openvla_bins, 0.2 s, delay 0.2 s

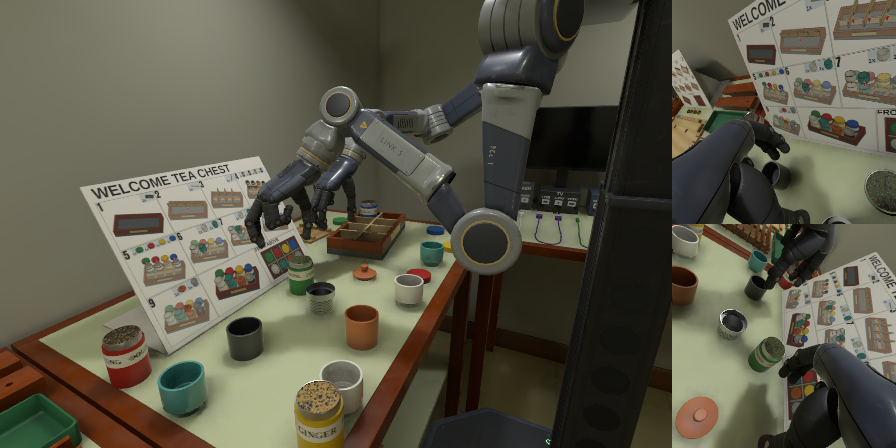R 1 -11 819, 4 95 30, -79 21 -58, 67, tips 15 5 125, 23 88 125, 6 88 125, -10 40 66, -21 39 60. L -94 21 640, 3 95 31, 96 -12 26, 67, tips 15 -6 125, 24 -88 126, 6 -88 126, -10 -40 66, -22 -39 59. Base. Camera 368, -3 -95 -30

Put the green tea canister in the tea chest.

103 139 104 128 128 128 178 128 128 128 128 128 128 128 128 128 128 128 128 128 128 128 119 135 107 127 113 122 177 128 128 128 128 128 128 128 128 128 128 128 128 128 128 128 128 128 128
